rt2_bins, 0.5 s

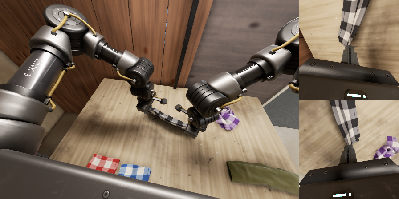R 404 -136 928, 24 -8 -97, 91 -33 25, 2. L 483 83 928, 24 -9 -97, -91 33 -26, 2. Base. Camera 125 15 1447, 63 12 -77, 18 -98 0

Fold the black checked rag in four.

0 100 139 101 128 128 128 255 99 139 100 128 128 128 255 128 128 128
